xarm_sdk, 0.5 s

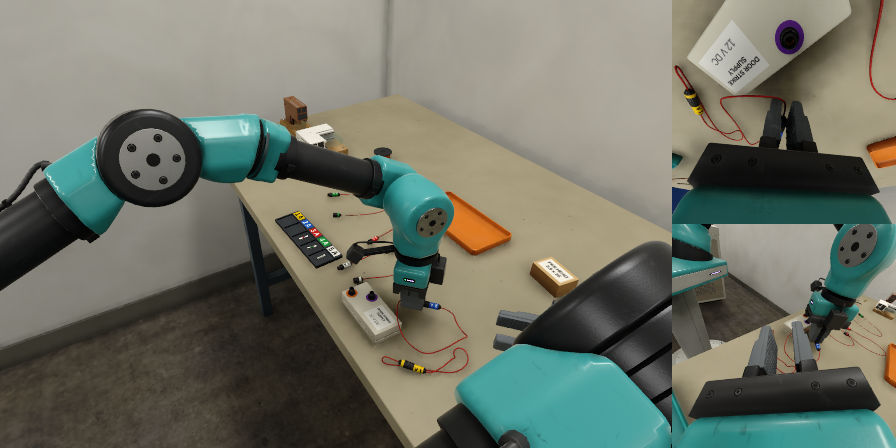R 603 -360 133, -21 98 -1, 89 20 41, 22. L 682 -197 40, 1 -2 -100, 98 22 1, 11. Camera 165 -393 600, 67 46 -59, 54 -84 -4
right.set_servo_cartesian([602.5, -360.4, 132.6, 91.9, -65.9, -169.4])
right.set_gripper_position(198)
left.set_servo_cartesian([681.8, -197.3, 40.1, 179.4, 1.1, 102.8])
left.set_gripper_position(96)

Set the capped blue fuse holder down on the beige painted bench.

right.set_servo_cartesian([602.5, -360.5, 132.6, 91.9, -65.9, -169.4])
left.set_servo_cartesian([684.8, -200.2, 14.6, 179.3, 1.2, 102.7])
left.set_gripper_position(0)
